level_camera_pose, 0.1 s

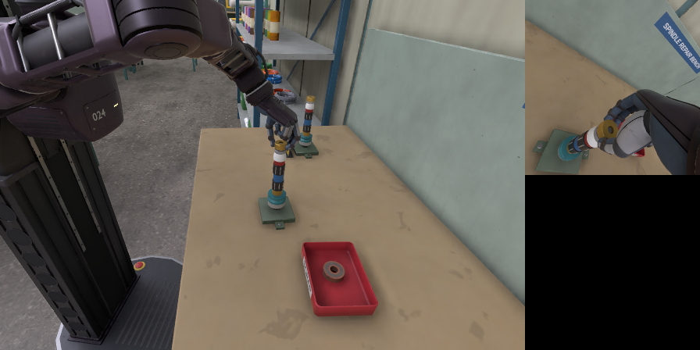R 54 290 584, 0 100 0, 97 0 -23, 22, tips 13 21 105, 21 55 106, 5 56 105, -8 33 49, -18 33 44. Camera 506, 2 55 84, 100 -3 0
R514573396500600500597500477022t500500500i500500500m500500500r500500500l500500500

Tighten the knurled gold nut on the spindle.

R514573396500600500573500431007t502516496i498490497m500493498r500501499l500501499
